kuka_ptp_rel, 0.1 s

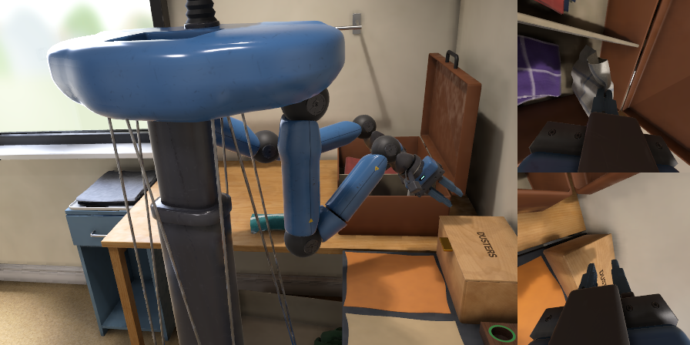R joints 45 -9 142 -25 -86 -67, 285 -555 960, 17 -77 -62, 12 -60 79, 29. L joints -54 53 46 17 -63 63, 484 -432 921, 14 -63 -77, 16 -75 64, 3. Torso joints 606. Base. Camera -895 -507 1516, 85 37 -38, 37 -93 -8

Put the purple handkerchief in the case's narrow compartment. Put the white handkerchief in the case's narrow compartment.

L: PTP_REL {A1 0.02, A2 0.20, A3 -1.50, A4 0.83, A5 2.11, A6 -0.71}
L: GRIP(0.2)
